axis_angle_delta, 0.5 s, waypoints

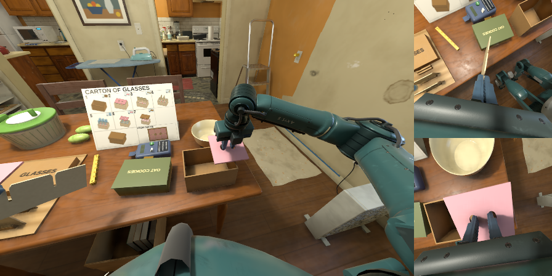R 465 -150 918, 25 1 -97, 4 -100 0, 20. L 305 355 1031, 31 -26 -92, -65 -76 0, 2. Base. Head -9 40. Camera 113 -14 1266, 76 -12 -64, -16 -99 0

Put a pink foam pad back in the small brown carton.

right position: -0.2 7.3 -3.3; rotation: -0.08 1.00 -0.06 5.0; gripper: 1.7
left position: 0.0 0.0 -0.1; rotation: 0.37 0.38 -0.85 0.1; gripper: 0.0
base: 0.0 0.0 0.0
head: -0.7 0.2
